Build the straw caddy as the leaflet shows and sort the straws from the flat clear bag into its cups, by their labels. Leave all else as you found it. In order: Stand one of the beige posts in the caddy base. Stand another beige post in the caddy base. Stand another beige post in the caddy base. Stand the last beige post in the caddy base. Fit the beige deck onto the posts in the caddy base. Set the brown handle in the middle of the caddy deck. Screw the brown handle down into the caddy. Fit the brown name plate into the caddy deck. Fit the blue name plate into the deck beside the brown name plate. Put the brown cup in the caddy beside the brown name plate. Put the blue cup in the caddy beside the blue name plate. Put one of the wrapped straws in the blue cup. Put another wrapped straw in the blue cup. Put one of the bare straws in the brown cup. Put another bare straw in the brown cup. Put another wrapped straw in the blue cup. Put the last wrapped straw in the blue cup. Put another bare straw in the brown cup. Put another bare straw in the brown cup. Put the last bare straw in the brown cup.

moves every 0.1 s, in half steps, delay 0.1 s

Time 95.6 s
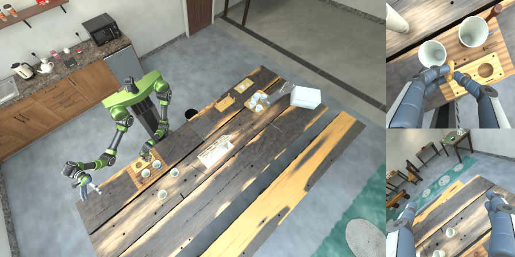C562 R315774276537551422409537481126t500425646i512574647m488574647e292828355 L357902376508596474401505488006t500512644i512491646m488489647e393889466

L694478586458536456500
L697496584461532454500
L697510584465530449500
L697518584468530446500
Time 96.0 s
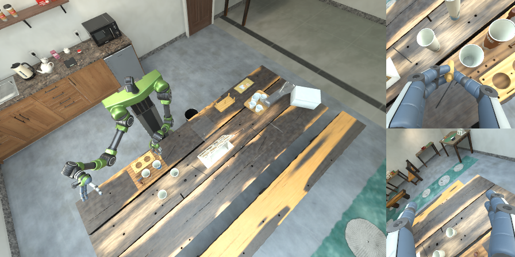C562 R315774276537551423409537481126t500425646i512574647m488574647e291828355 L384896387518586451403522503006t500512644i512491646m488489647e404897484

L695522588473530443500
L693524592479528441500i500515493m500520490
L690526597488528439500
L686530602497526438500
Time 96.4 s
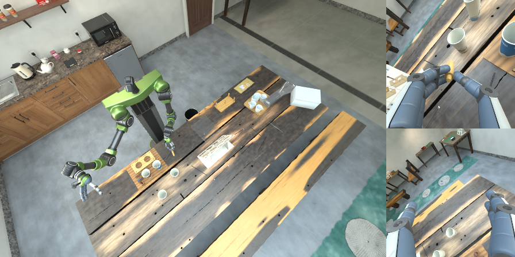C562 R315774276537551422409537481126t500425646i512574647m488574647e291828355 L419899401531566432416553513006t500512644i512491646m488489647e408901508

L682532610505526439500
L678532618512524442500
L674532626518522447500
L668530632523520451500
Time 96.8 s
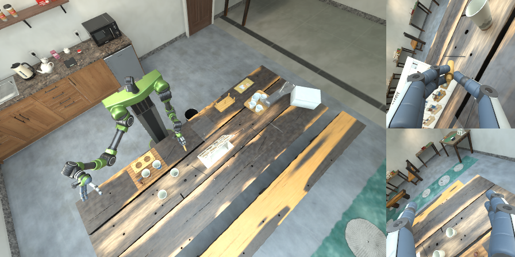C562 R315774276537551422409537481126t500425646i512574647m488574647e291828355 L445902414539555426437575522006t500512644i512491646m488489646e402901521

L663528638529520454500
L658524645531520458500
L654518653534520462500
L650514658537522463500
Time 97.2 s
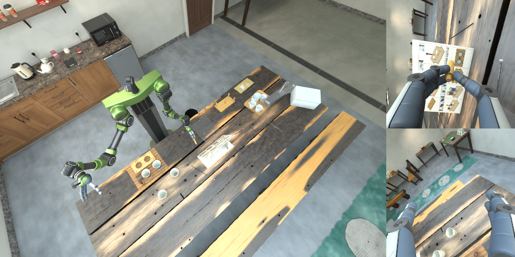C562 R315774276537551422409537481126t500425646i512574647m488574647e291828355 L476907437544552427466585540006t500512644i512491646m488489646e397900520

L645510661540524466500
L643508665542528467500
L638504669545532470500
L636502673547534473500
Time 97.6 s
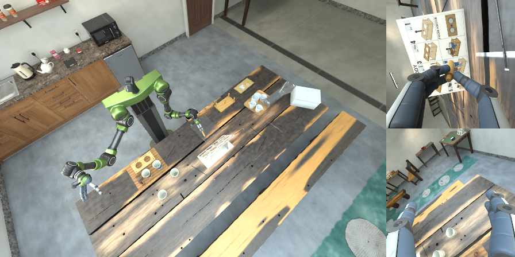C562 R315774276537551422409537481126t500425646i512574647m488574647e291828355 L499909462544557431489580560006t500512644i512491646m488489646e403901512

L632500676549538476500
L628500679552540479500
L624498679554542483500
L621498682557542486500
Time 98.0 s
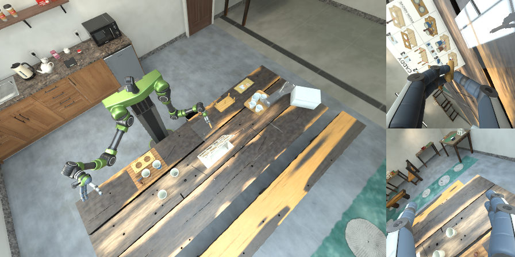C562 R315774276537551422409537481126t500425646i512574647m488574647e291828355 L521909488540568438514562577006t500512644i512491646m488489646e420901511

L617498684559542492500
L614502687560544498500
L613512685562548504500t500481491i500511495m500522489
L611526682566552509500i500504498m500525487
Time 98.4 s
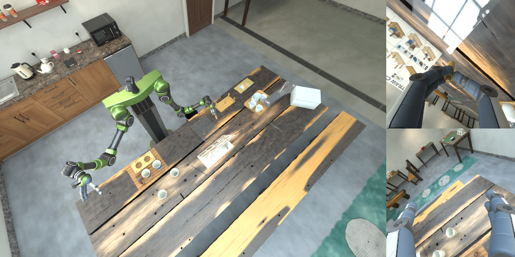C562 R315774276537551422409537481126t500425646i512574647m488574647e291828355 L537909513532580450535539585003t500512643i512496644m488487647e440896516

L607552670568556515500
L598576654570560521500
L579594621562558524500
L557596587552552524500
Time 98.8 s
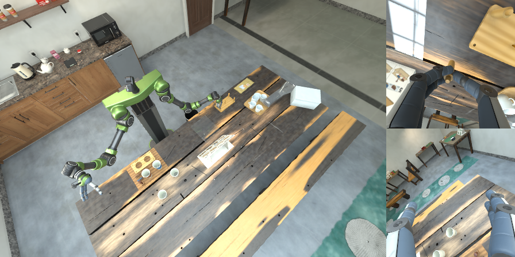C562 R315774277537551422409537481126t500425646i512574647m488574647e291828355 L557917544513597478561510578003t500511643i512497643m488487647e458886523

L532580551535534514500i500504499
L514558527520520507500
L503534510
hold
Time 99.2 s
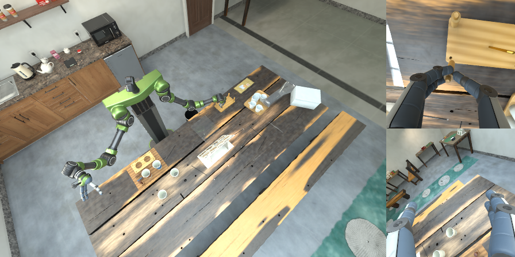C562 R315774277537551422409537481126t500425646i512574647m488574647e291828355 L564930556500600499577501564003t500511643i512497644m488487647e466879525

L498506501
Li500503499m500526486
hold
hold
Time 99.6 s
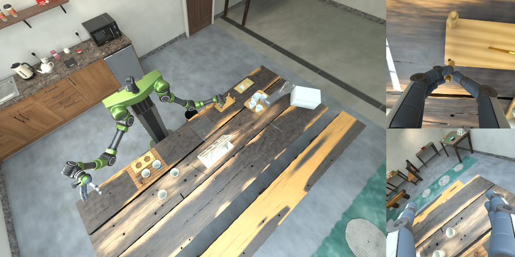C562 R315774277537551422409537481126t500425646i512574647m488574647e291828355 L564932556500600500578500563003t500511643i512497644m488487647e466880525

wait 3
L498500501
hold
Li500502500
hold
hold
L498502501498500501500
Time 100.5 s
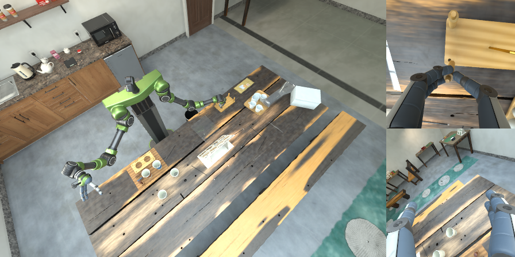C562 R315774277537551422409537481126t500425646i512574647m488574647e291828355 L564932556500600500578500563003t500511643i512496644m488487647e466880525

L498506501497500502500
L498510501494500505500
L500512503492500506500i500501500m500527485
L500514503492500506500
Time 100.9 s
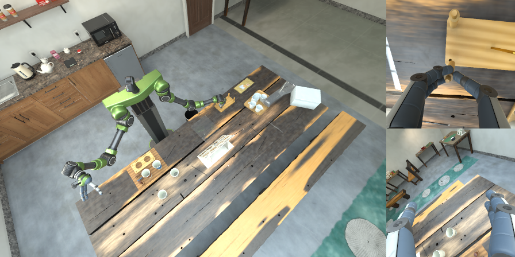C562 R315774277537551422409537481126t500425646i512574647m488574647e291828355 L564934556498600498578502563003t500511643i512496644m488487647e467879525

L500514503492500506500
L500514503494500505500
L500514503494500505500
L498514501
